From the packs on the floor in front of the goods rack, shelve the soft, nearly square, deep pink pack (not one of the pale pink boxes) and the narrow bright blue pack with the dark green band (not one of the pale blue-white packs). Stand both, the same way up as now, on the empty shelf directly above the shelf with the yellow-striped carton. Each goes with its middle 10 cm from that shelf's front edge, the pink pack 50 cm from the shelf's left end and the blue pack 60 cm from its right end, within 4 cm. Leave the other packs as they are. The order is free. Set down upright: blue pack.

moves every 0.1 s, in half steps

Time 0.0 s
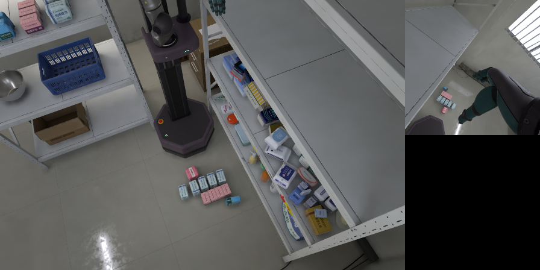C561 R503696527500600500538500408096t515488623i521606624m504606625r487607622l472604602e407666575

R498500500
R498502498
R504508496502500500500
R513520491506500498500
R525538486512500497500
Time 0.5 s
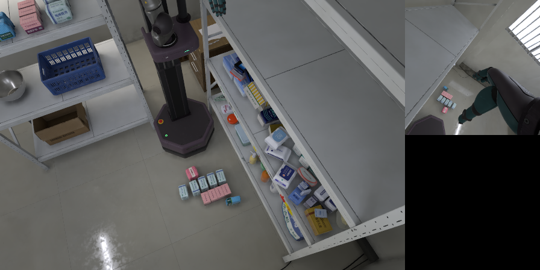C561 R504698527500600501538501408096t515488623i521606624m504606625r487607622l472604602e408665575

R536558479518502495500
R544576471525504494500
R551592464531506492500e558486480
R555608458537510489500e566486475
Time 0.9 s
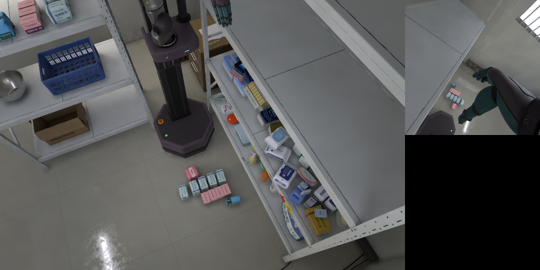C561 R512710523503599514537512408096t515488623i521606624m504606625r487607622l472604602e415663572

R556622450541514485500e573488467
R552634442543522481500
R547644429544532477500
R536652418546544473500
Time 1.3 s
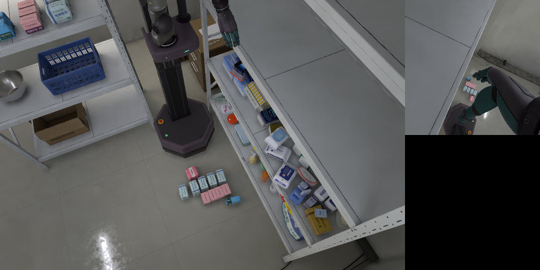C561 R522731515515591537529532410096t515488623i521606624m504606625r487607622l472604602e428662564

R521662405544556469500
R500668390542568469500
R475674376538580471500
R452674364530592470500
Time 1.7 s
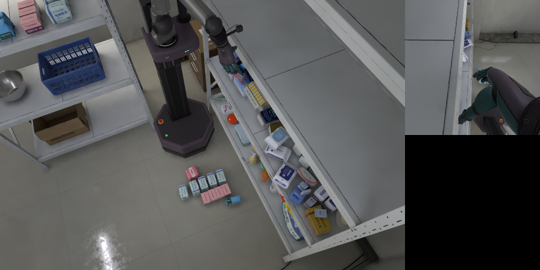C561 R526759497546575548504553415096t515488623i521606624m504606625r487607622l472604602e442663550

R442658359520602471500
R446620362506604468500
R463570367492602467500
R475528376482598469500
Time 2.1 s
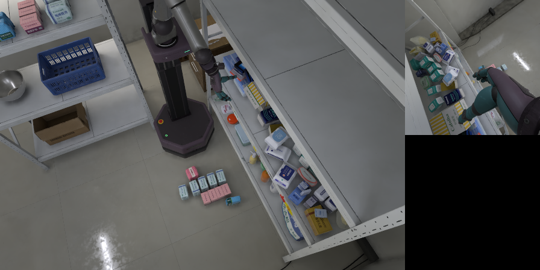C561 R519781472579560516468562428096t515488623i521606624m504606625r487607622l472604602e449669532

R476498384476594470500e522518468
R463488395474592474500e522518474
R443488404471588482500e518518471
R418496414472582496500e515520465
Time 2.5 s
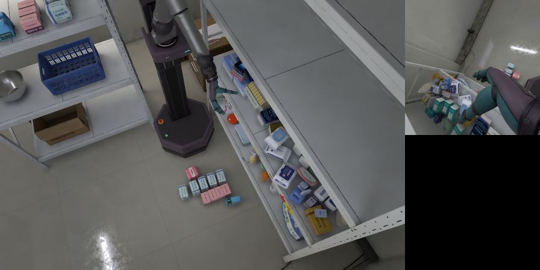C561 R514781451581545464442560445096t515488623i521606624m504606625r487607622l472604602e452672527

R393508422475572512500e511524457
R373522431480564531500e504530446
R358532442489554545500e496534440
R357540458500544554500e490536439
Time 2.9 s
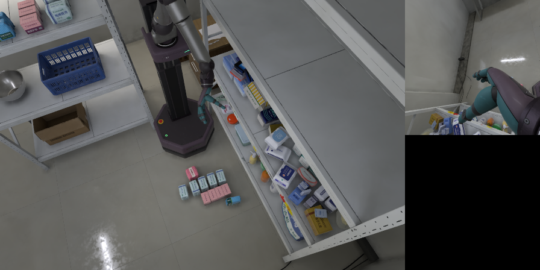C561 R493784437554548430417544466096t515488623i521606624m504606625r487607622l472604602e453677519

R364542474510536555500e486534443
R378542489516530551500e484532447
R396538502521524546500e483530453
R411532510523520538500e483526461
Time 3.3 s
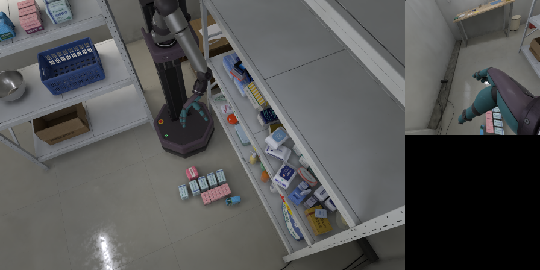C561 R470792434522566428403517486096t515488623i521606624m504606625r487607622l472604602e450682509

R427528513522516532500e484522469
R441522514518514523500e488520475
R457516513515510517500e491514481
R471510510509506511500
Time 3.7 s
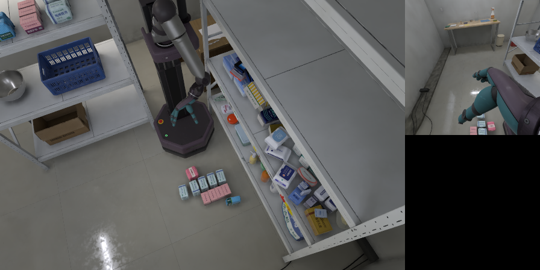C561 R458797436505576435400502495096t515488623i521606624m504606625r487607622l472604602e448685505

R486504505506504506500
hold
hold
R498498502
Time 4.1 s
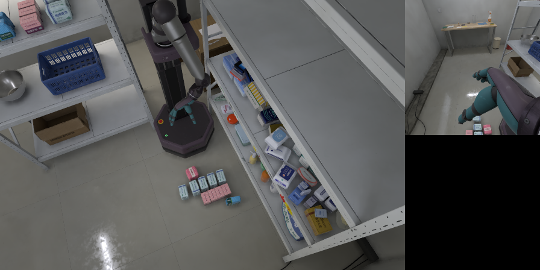C561 R456797437502578437400500497096t515488623i521606624m504606625r487607622l472604602e448686504

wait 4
R496498502
hold
hold
hold
R498504502e498506500
R498512502e498514500
R498522502e498524500
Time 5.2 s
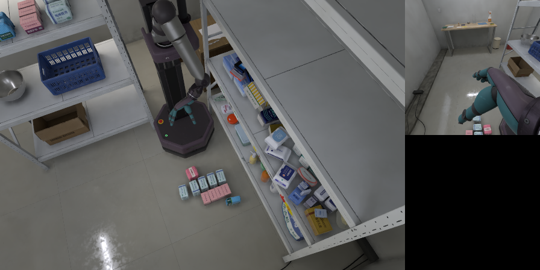C561 R456798437502578437400500497096t515488623i521606624m504606625r487607622l472604602e447686504

R498530502e500532500
R498540502e500540500
R498548502e500548498
R498556502e502556496
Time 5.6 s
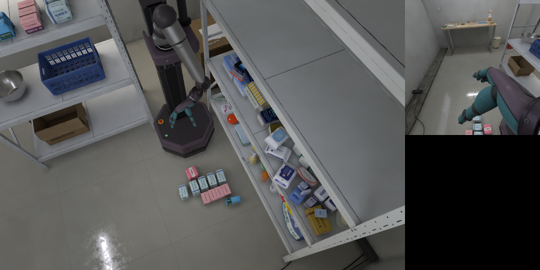C561 R456805437502578437400500497096t515488623i521606624m504606625r487607622l472604602e447693504

R498562502e503560492
R498560502e502558494
R498556502e502556496
R498550502e500552500
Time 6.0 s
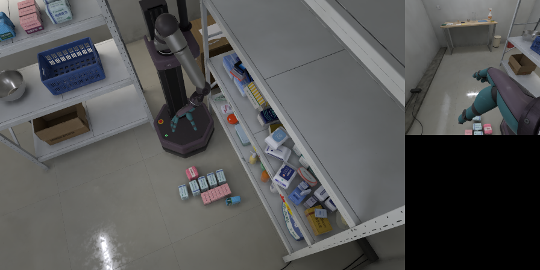C561 R456815437502578437400500497096t515488623i521606624m504606625r487607622l472604602e448703503

R498550502e500552500
R498550502e500552500
R498550502e500552500
R498552502e500552500
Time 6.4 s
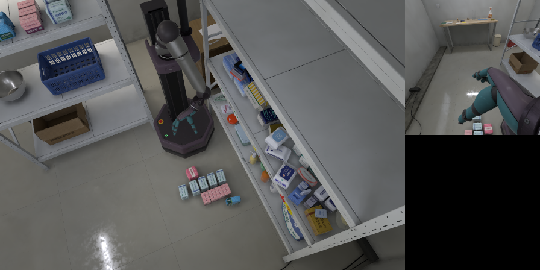C561 R456824437502578437400500497096t515488623i521606624m504606625r487607622l472604602e448712503

R498550502e500552500
R498552502e500552500
R498550500e500552500
R498550500e500552500
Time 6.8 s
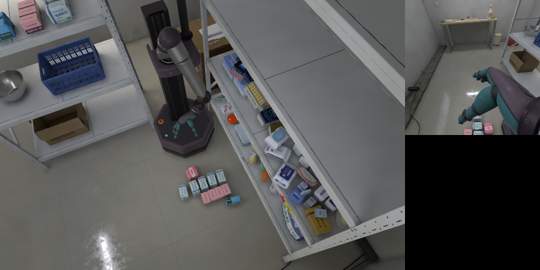C561 R456833437502578437400500497096t515488623i521606624m504606625r487607622l472604602e448721503

R498552500e500552498
R498548502e498550500
R498550502e500552500
R498548502e498552502
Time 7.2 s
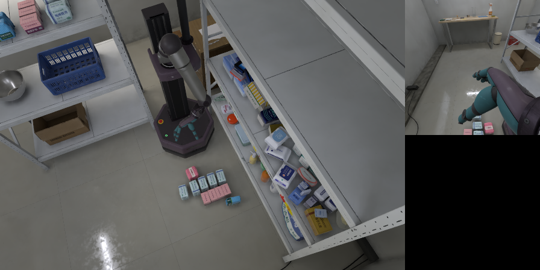C561 R456842437502578437400500497096t515488623i521606624m504606625r487607622l472604602e448730503

R498552502e500554500
R498552502e500554500
R498554502e500554498
R498552502e500552500
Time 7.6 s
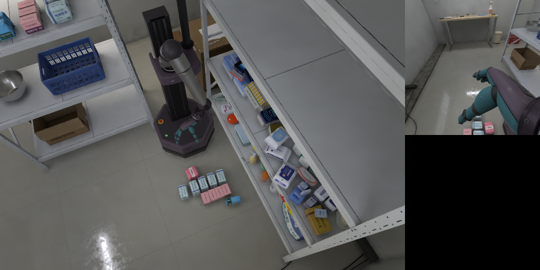C561 R456851437502578437400500497096t515488623i521606624m504606625r487607622l472604602e448739503

R498552502e500552500
R498552502e500552500
R500552502e500554500
R500550500e500554500
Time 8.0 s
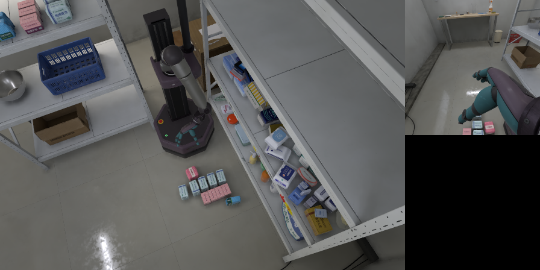C561 R456860437502578437400500497096t515488623i521606624m504606625r487607622l472604602e448748503

R500552500e500554500
R498552500e500554500
R498552502e500554500
R498552502e500554500
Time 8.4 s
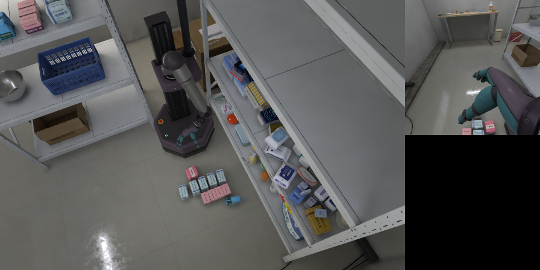C561 R456870437502578437400500497096t515488623i521606624m504606625r487607622l472604602e448757503

R498552502e500554500
R498554502e500554498
R498552502e500552500
R498544502e498548504
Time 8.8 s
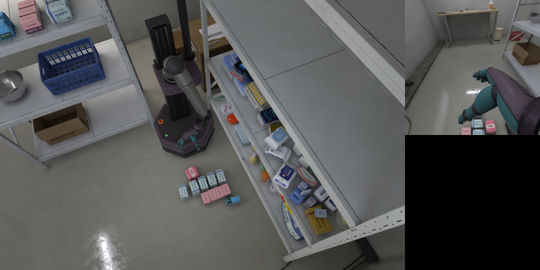C561 R456879437502578437400500497096t515488623i521606624m504606625r487607622l472604602e448766503

R498536502e495542508
R498526500e496532506
R498518500e498522502
hold
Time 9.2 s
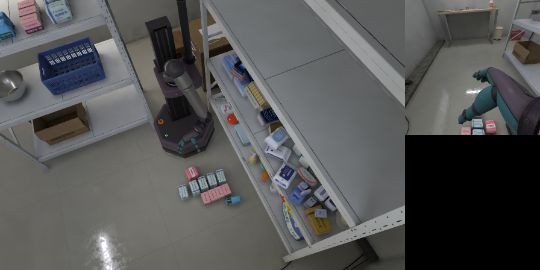C561 R456884437502578437400500497096t515488623i521606624m504606625r487607622l472604602e447773504

hold
R500500502
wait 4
R498504502
R498510502e500512498
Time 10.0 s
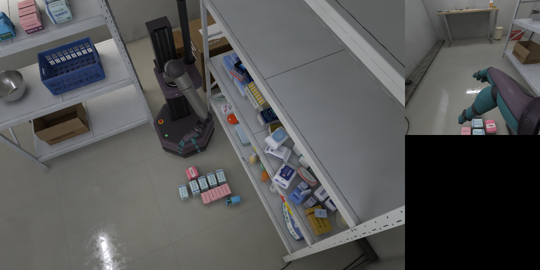C561 R456885437502578437400500497096t515488623i521606624m504606625r487607622l472604602e447773504

R498520502e498522500
R498530502e498532500
R498538500e500540500
R498546500e500546500
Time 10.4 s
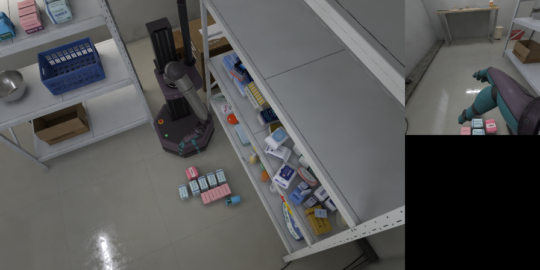C561 R456889437502578437400500497096t515488623i521606624m504606625r487607622l472604602e447778504

R498554500e502554498
R498560502e502560494
R498562502e502560494
R500560502e502560494
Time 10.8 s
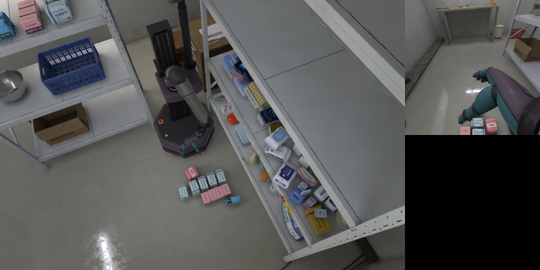C561 R456899437502578437400500497096t515488623i521606624m504606625r487607622l472604602e448787504

R500556500e502556498
R500552500e500554500
R498554502e500554500
R498552502e498554500
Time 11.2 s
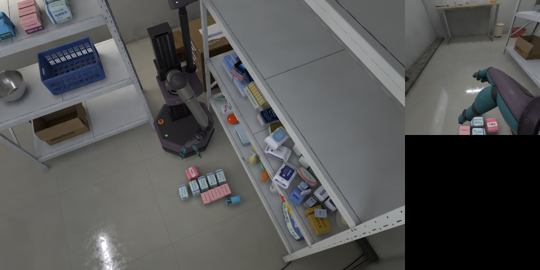C561 R456909437502578437400500497096t515488623i521606624m504606625r487607622l472604602e448797503

R498552502e500554500
R498552500e500554500
R498552500e500554500
R500554500e500554498
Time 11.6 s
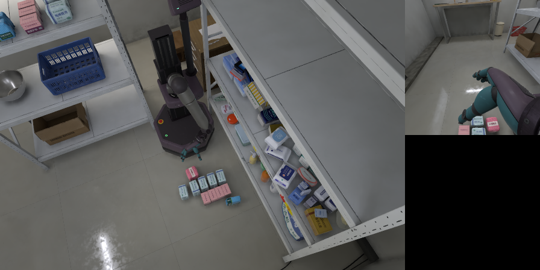C561 R456918437502578437400500497096t515488623i521606624m504606625r487607622l472604602e448806503

R500552502e500554498
R500550502e500552500
R498552502e500552500
R498552500e500552500
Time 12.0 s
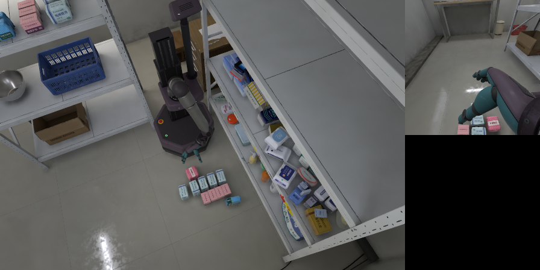C561 R456927437502578437400500497096t515488623i521606624m504606625r487607622l472604602e448815503

R498552500e500552500
R500552500e500554500
R500554502e500554500
R500552502e500554500
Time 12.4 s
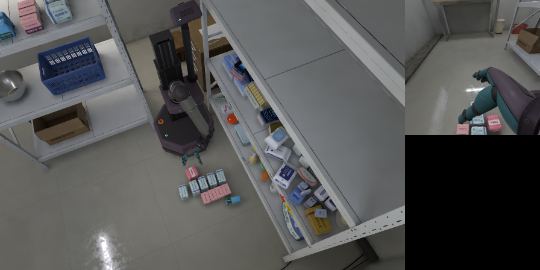C561 R456937437502578437400500497096t515488623i521606624m504606625r487607622l472604602e448825503

R498552502e500554500
R498552500e500554500
R498554500e500554500
R498552500e500554500
